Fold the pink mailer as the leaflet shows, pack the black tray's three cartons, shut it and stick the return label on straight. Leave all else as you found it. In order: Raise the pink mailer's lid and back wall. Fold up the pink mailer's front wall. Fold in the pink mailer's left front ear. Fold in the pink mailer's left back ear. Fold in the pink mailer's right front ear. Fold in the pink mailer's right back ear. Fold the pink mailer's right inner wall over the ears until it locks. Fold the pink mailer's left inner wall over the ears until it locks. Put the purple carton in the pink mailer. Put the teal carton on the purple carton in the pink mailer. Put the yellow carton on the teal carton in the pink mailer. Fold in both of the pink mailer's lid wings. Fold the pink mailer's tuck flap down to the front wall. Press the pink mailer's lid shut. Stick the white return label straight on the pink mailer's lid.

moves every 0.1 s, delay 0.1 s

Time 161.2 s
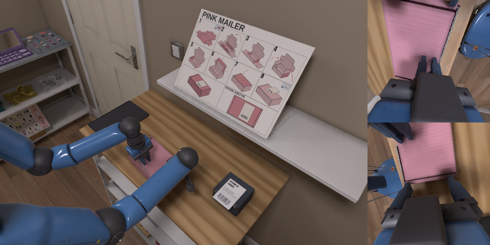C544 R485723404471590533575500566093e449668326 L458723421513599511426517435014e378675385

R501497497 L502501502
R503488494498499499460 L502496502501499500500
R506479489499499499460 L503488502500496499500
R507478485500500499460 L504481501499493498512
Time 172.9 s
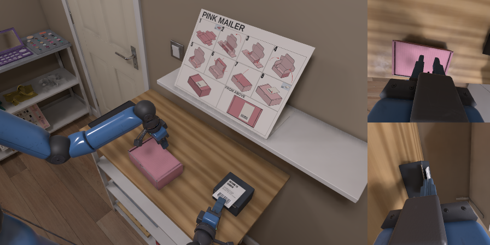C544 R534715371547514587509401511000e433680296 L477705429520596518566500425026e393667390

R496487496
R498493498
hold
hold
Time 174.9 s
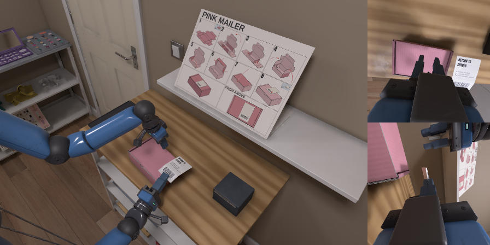C544 R479708397553485583488401490000e414682285 L477705429520596518566500425026e393666390

R480502521496500505500
R484501518496501504500
R484501517496501504500
R481504520496500505500
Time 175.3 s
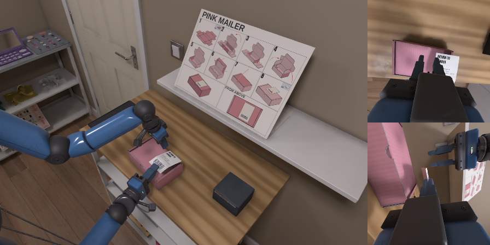C544 R470709406555494583495400497000e416682287 L477705429520596518566500425026e393667390

R479507523495500505500
R484511519496501504500
R492514512
R497516504499500501500
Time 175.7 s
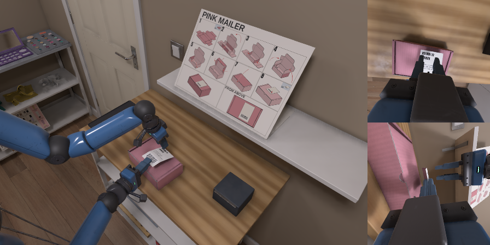C544 R463713415556503583502400502000e417682294 L477705429520596518566500425026e393667390

R499515500
R499511499
R499506499
R500503499
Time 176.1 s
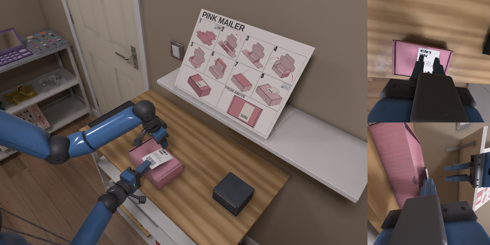C544 R462719416556503583502400503000e418682296 L477705429520596518566500425026e393667390

hold
R500500500
hold
hold
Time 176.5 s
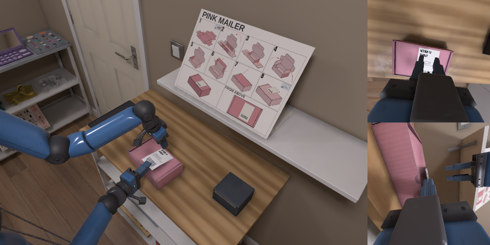C544 R462719415556503583502400503000e418682296 L477705429520596518566500425026e393667390

L501504500499500501500
R499500500 L502510501498500502500
L504519503497500503500
R499500500500499500500 L505527505496500504500
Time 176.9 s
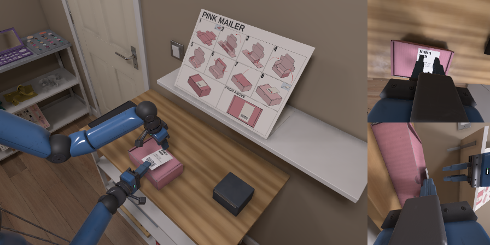C544 R462719415556503583502400503000e418682296 L478709430517597515566500425026e395665391

L505529505496500504500
L505527503497500504500
L503521501498500502500
L501515500
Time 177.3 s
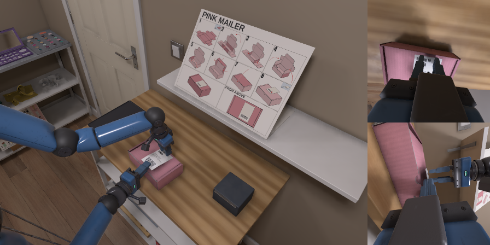C544 R462719415555504584502400503000e418682296 L480721431511599511566500425026e399661394

L500510500
L499511501500500500500
hold
R499500499500500499510 L500511501
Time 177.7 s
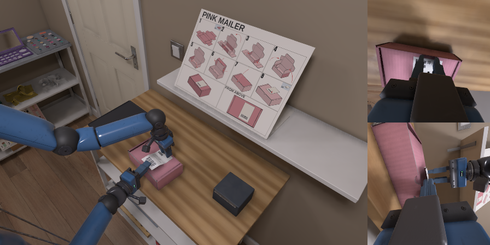C544 R462719416555504583502400503000e418682296 L480722431512599510566500425026e400660394

R499500499500500499509
R499499499
R499498499
R499498499
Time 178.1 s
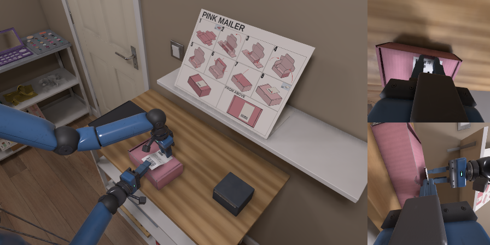C544 R462718415555503583502400502009e418682296 L480722431511599510566500425026e400660394

R499501499
R498500498
R495501495
R492501491
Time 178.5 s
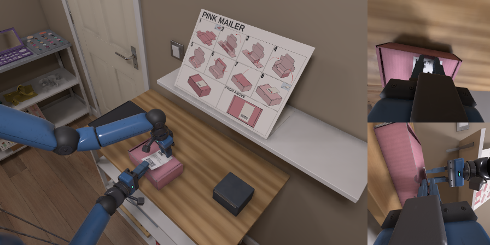C544 R460718413555503583501400503009e417682293 L480722431512599510566500425026e400660394

R493501486 L498506499
R498500483 L496500498
R504500479 L490497492
R509499474 L484494486
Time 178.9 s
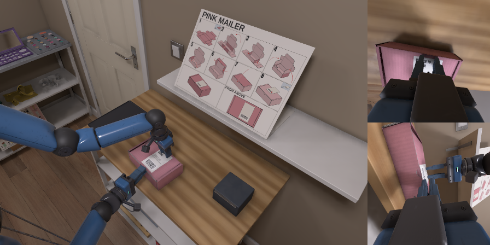C544 R459719406555504583502400503009e416682285 L478722430511599510566500425026e397663393

R510498473500500500500 L484498486
R510498475 L488506489
R509499481 L493510494
R507500488 L498509498
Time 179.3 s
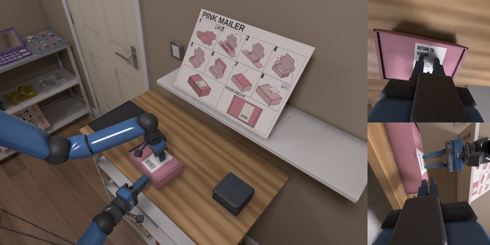C544 R463718395555504584502400503009e413681276 L473722425512599511566500425026e392667390

R504501495 L499510499
hold
hold
L499509499
L498505498
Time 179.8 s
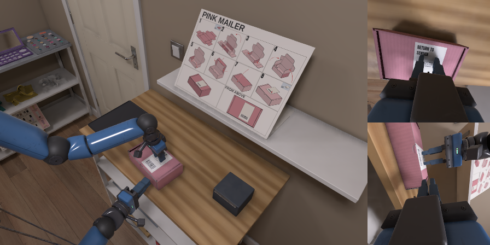C544 R463718394555503583502400503009e413681276 L473722425512599511566500425026e392667390

L496499497
L490495491
L484492486
L484498487
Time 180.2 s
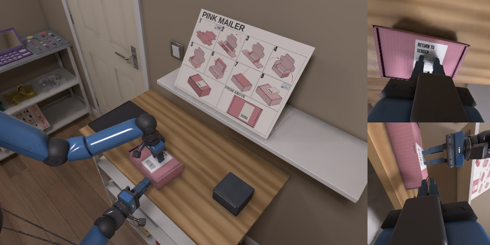C544 R464718394555504583502400503009e413681275 L470721422512599510566500425026e388670387

R499499499 L489507490
L494510494
L498510498
L499508499
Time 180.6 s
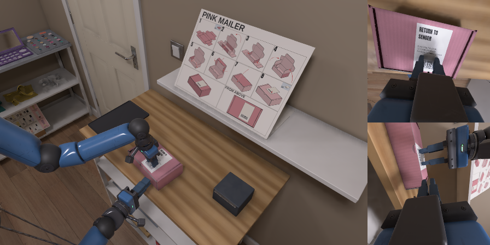C544 R464718394555503583502400503009e413681275 L466723419512599511566500425026e384672385

hold
hold
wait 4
R502501501
hold
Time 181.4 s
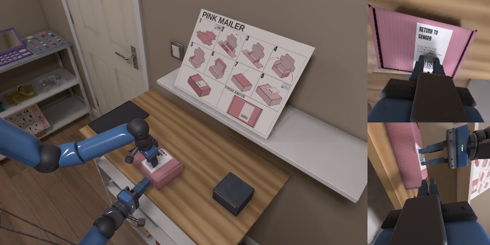C544 R464718394555503583502400503009e413681276 L466723419512599511566500425026e384672385

R502500501
hold
hold
L499501500
R501500500500500500531 L497493502500500500540
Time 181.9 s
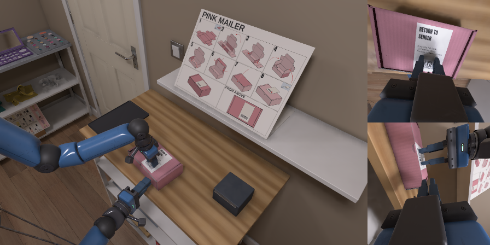C544 R464718394555503583502400503009e413681276 L466723419512599511566500425026e384672385

R504499496500501500500 L490482508502500498540
R509497491500503500500 L480475514503500497540
R516494484500506500500 L468479522503500496540
R523492477500508500540 L461485528504500496540
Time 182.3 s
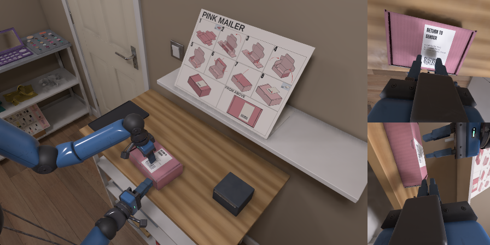C544 R467717391558504582502400503012e411680274 L460715423515598513566500425051e377675385

R529493474500509500540 L458489531504500496536
R533493474500510500540 L457489532504500496500
R533495475500510500540 L457490533504500496500
R530497477500509500531 L458490532504500496500
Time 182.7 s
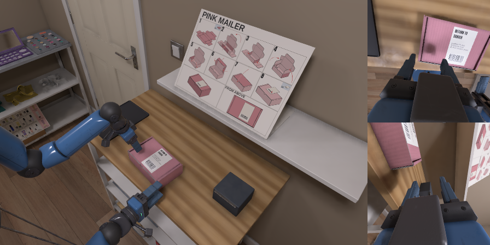C544 R480714380568504573503400503070e407679272 L441710437522596519566500425067e363679384

R523497483500507500500 L459490530504500497500
R514498490500505500500 L462490527504500497500
R507500495 L472493521
L483496514502500499500
